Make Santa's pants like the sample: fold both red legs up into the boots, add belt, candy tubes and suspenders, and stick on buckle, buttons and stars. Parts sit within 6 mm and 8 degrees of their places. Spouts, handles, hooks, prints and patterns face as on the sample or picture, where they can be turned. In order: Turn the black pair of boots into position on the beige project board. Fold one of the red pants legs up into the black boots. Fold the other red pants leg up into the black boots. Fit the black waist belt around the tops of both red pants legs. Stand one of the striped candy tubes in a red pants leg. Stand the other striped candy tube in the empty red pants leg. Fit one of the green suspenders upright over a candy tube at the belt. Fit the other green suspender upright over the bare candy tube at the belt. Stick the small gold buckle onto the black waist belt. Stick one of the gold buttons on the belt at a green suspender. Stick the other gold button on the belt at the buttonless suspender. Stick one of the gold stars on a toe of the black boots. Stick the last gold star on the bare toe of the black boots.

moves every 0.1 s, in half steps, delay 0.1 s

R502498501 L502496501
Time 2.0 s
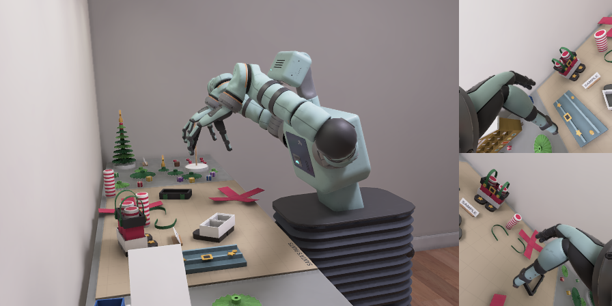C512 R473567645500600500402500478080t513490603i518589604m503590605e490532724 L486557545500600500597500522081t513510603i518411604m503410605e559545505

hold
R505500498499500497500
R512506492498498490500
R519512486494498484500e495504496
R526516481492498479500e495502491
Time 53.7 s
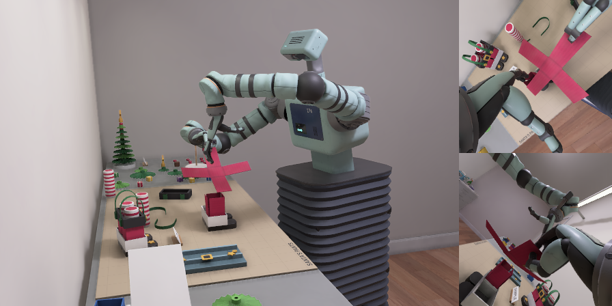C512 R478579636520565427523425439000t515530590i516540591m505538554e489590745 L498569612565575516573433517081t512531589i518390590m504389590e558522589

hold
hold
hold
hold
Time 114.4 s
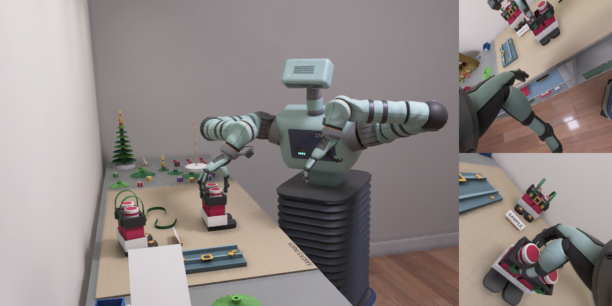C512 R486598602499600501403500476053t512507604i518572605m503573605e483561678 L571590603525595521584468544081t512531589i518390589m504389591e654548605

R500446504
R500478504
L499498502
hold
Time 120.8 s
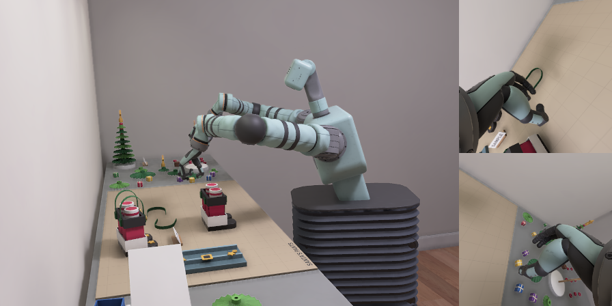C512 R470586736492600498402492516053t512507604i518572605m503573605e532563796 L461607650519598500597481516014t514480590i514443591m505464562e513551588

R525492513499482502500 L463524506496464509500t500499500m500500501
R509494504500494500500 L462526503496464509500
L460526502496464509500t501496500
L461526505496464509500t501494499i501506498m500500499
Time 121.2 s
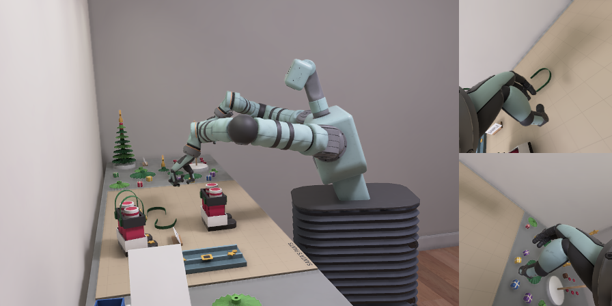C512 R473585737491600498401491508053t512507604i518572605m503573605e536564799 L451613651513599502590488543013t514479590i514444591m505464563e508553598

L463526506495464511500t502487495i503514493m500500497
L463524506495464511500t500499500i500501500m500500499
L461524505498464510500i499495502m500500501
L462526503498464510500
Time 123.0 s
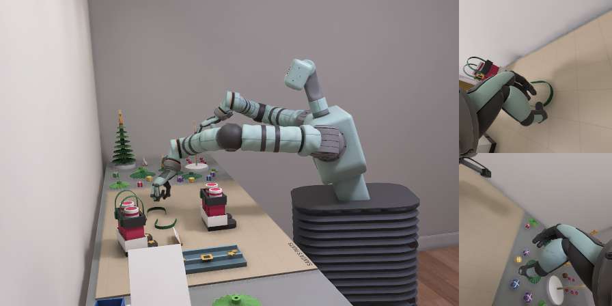C512 R473585737491600498401491508053t512507604i518572605m503573605e536564799 L434624653500600500557500582010t514476590i515445591m505464563e501562621

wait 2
L503496499
hold
L503508499
L505530498
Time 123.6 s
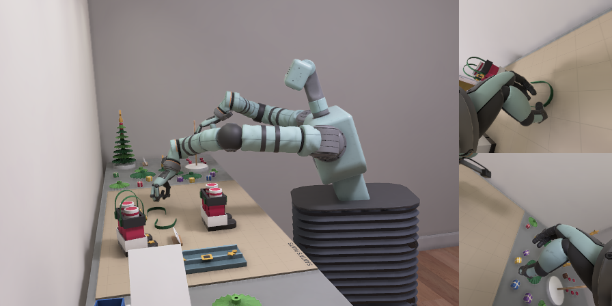C512 R473585737491600498401491508053t512507604i518572605m503573605e535564799 L434625653500600500557500582010t514476590i515445591m505464563e501562621

L506538496
L503532497
L503520499502500501500
hold
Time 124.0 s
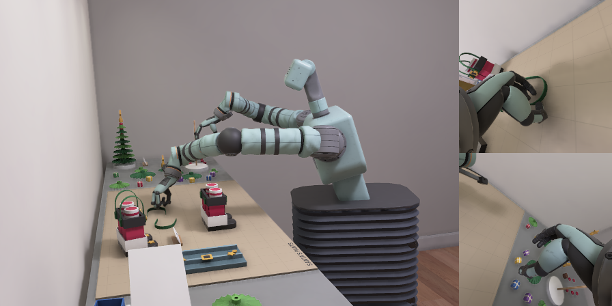C512 R473585737491600498401492508053t512507604i518572605m503573605e535564799 L435633653500600500557500582010t514476590i515445591m505464563e501567622

hold
hold
Lt500495500i500505500
hold
hold
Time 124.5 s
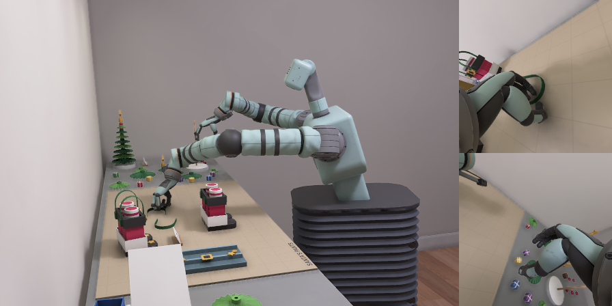C512 R473585737491600498401491508053t512507604i518572605m503573605e535564799 L435633652500600500557500582007t514475590i515447591m505464563e501567622

Li500505500
Li500505500
Lt500499500
Lt500498500i500505500
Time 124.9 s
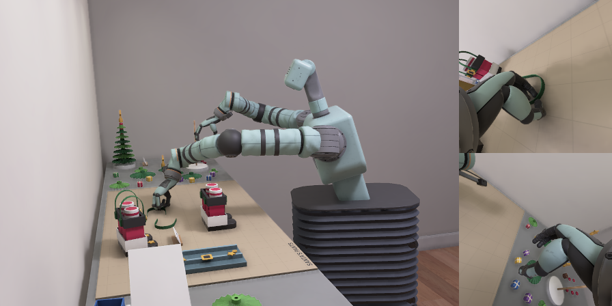C512 R473585737491600498401492508053t512507604i518572605m503573605e535564799 L435633653500600500557500582000t514471590i515453592m505464563e501567622

Lt500497500i500505500
Lt500496500
Lt500496500i500502499
Lt501500500
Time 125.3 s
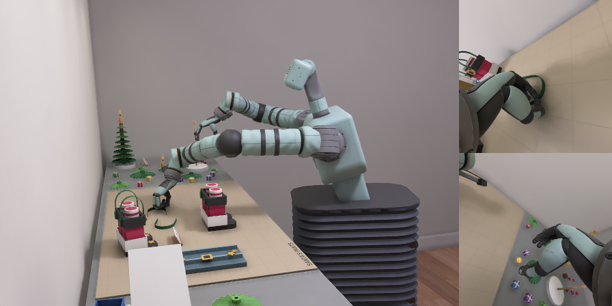C512 R473585737491600498401492508053t512507604i518572605m503573605e535564799 L435633653500600500557500582000t514469591i516457592m505464563e501567622

Lt501499499i501503498m500500499
L503492499t501496497i501506496m500500497
L503482499t500495497
L503462499m500500497
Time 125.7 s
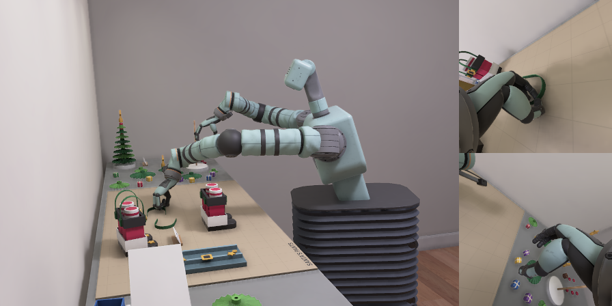C512 R473585737491600498401492508053t512507604i518572605m503573605e535564799 L435632653500600500557500582000t515468590i516458591m505463561e501566621

L503438499t500494497i501506497m500500497
L505440498
L503466497m500500497
L503490499
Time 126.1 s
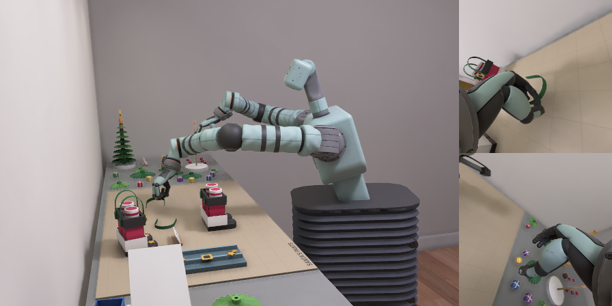C512 R473585737491600498401491508053t512507604i518572605m503573605e536564799 L435621652500600500557500582000t514468590i516458592m506463557e501560620

hold
Lm500500498
hold
hold
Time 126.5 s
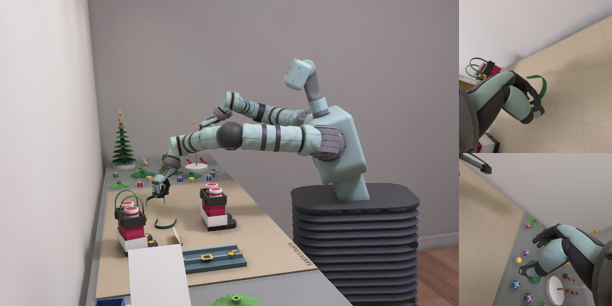C512 R473585737491600498401492508053t512507604i518572605m503573605e535564799 L435622652500600500557500582000t514468590i516458592m506463555e501560620

L529460484508498501500m500499498
L554422471518496503500
L565406465523496503500e535428413
L566408463523496503500e541436420
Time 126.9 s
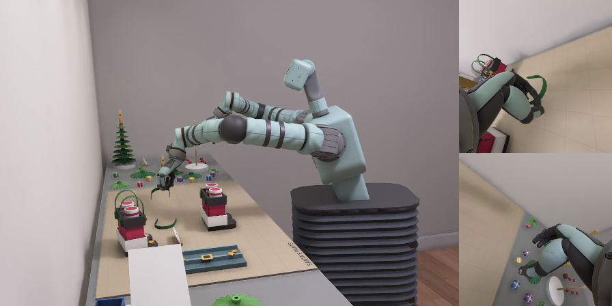C512 R473585737491600498401491508053t512507604i518572605m503573605e536564799 L445606647497599513556491582000t514468590i516458592m506462553e506549606

L565408465522496501500e545450421
Re494514498 L564410467522496501500e551458428
L563416466523496501500
L565422465526496500500
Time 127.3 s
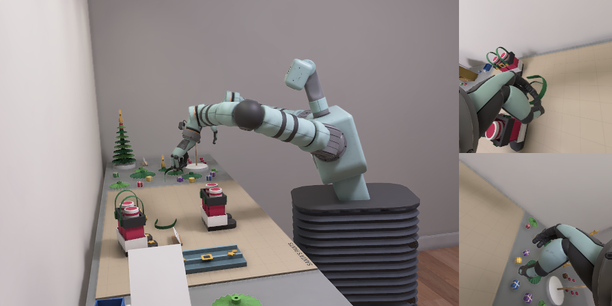C512 R473586737491600498401492508053t512507604i518572605m503573605e535565799 L457590642494596528554480582000t514468590i516458592m506462553e517539589

L569436462528496501500
L569454460530494502500
L570474458533494503500
L570488458536494502500
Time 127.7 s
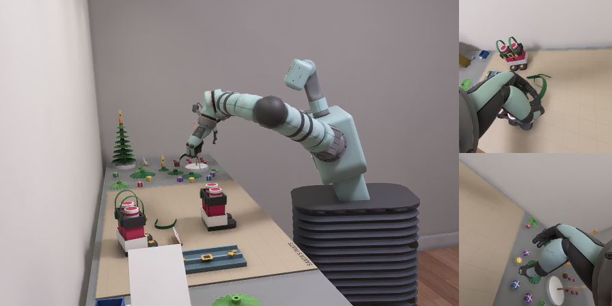C512 R473585737491600498401491508053t512507604i518572605m503573605e535565799 L471580634490587548552463577000t514468590i516458592m506462553e534538572

L565496456536494502500
L558498455538494503500
L551500457538494503500
L542500459538494503500
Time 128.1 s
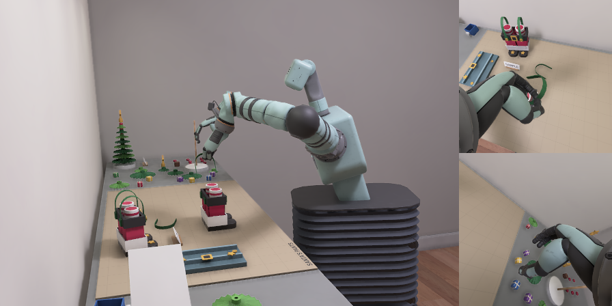C512 R473585737491600498401492508053t512507604i518572605m503573605e535565799 L483580625485570570550444566000t514468590i516458592m506462553e555544558

L533502460538494503500
L524504458538494503500
L516506457537494505500
L508506456537494505500
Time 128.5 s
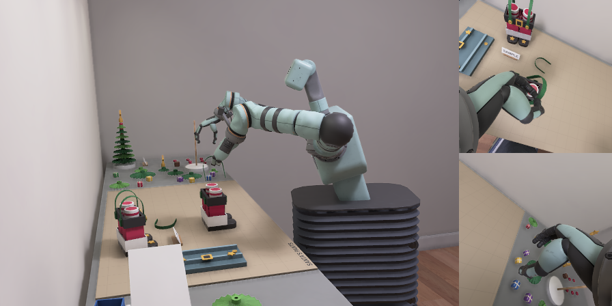C512 R473585737491600498401492508053t512507604i518572605m503573605e535565799 L488580616479546586550429550000t514468590i516458592m506462553e574549553

L502508455537494505500
L498512454537494505500
L495514450537494505500e526524496
L494512454533494503500e515526496
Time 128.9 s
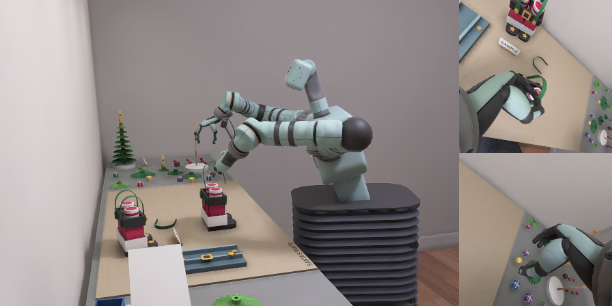C512 R473585737491600498401492508053t512507604i518572605m503573605e535565799 L487582606473519594550419531000t514468590i516458592m506462553e584553553

L498506473521496502500
L501500492
hold
hold
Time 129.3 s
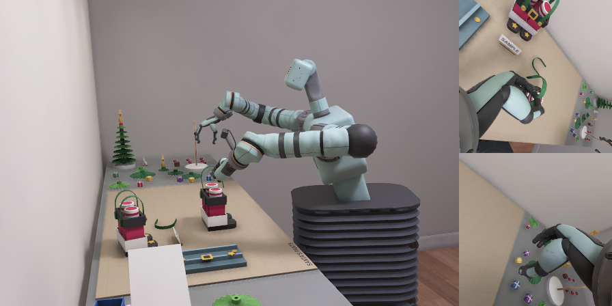C512 R473585737491600498401492508053t512507604i518572605m503573605e535565799 L487583602471510595551417524000t514468590i516458592m506462553e585555552

hold
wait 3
L503496503
L502496505
hold
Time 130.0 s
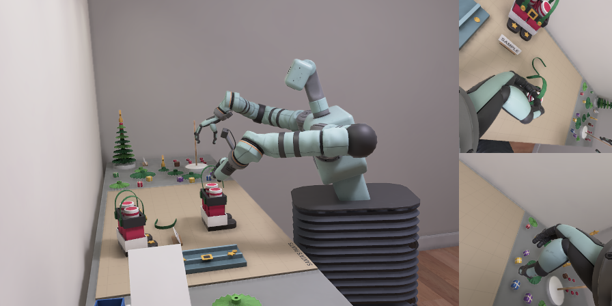C512 R473585737491600498401492508053t512507604i518572605m503573605e535565799 L487583603472510595551417524000t514468590i516458592m506462553e585555552

hold
hold
L504506502500498500500
L503514503
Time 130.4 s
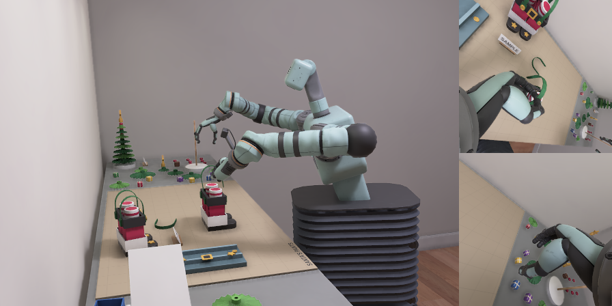C512 R473585737491600498401492508053t512507604i518572605m503573605e535565799 L487584603471510595550417524000t514468590i516458592m506462553e585555552

L503514503500498500500
L504510502t502494497i501505497
L504506502
L506502502
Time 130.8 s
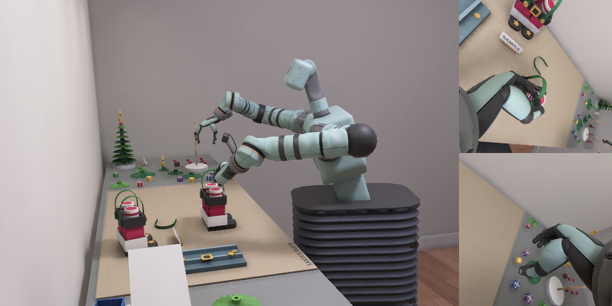C512 R473585737491600498401492508053t512507604i518572605m503573605e535565799 L487587603470510595550417525000t515468590i516458592m506462553e585555552

L507500503
L510498502
L507500503
L506502502
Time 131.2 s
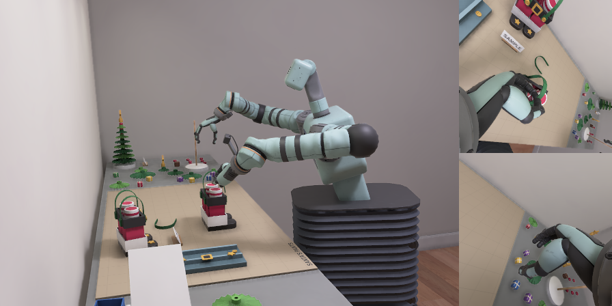C512 R473585737491600498401491508053t512507604i518572605m503573605e535565799 L488588603470510595550417525000t515468590i516458592m506462553e586555553

L504504502
L502504501
L500502500
L497500501
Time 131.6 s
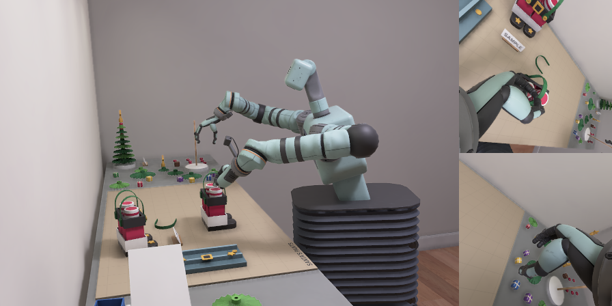C512 R473585737491600498401492508053t512507604i518572605m503573605e535565799 L488589603470510595550417525000t515468590i516458592m506462553e586555552

L497500501
L498500499499500502500
L502500501498498504500
L506500502497498507500
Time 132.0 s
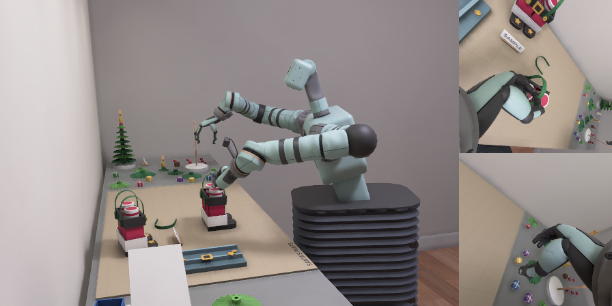C512 R473585737491600498401492508053t512507604i518572605m503573605e535565799 L487590603470510595551418525000t515468590i516458592m506462553e586555552

L507502503497500507500
L507502503499500508500
L507504503499500508500
L508504501499500508500
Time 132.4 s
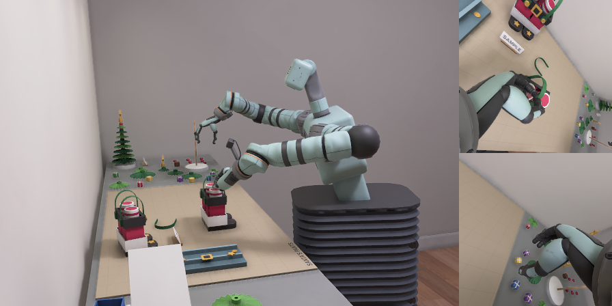C512 R473585737491600498401492508053t512507604i518572605m503573605e535565799 L489592604469510594557422527000t515468590i516458592m506462553e588556553

L508504501497500507500
L507504503498500506500
L506504502500500504500
L506502502498502504500
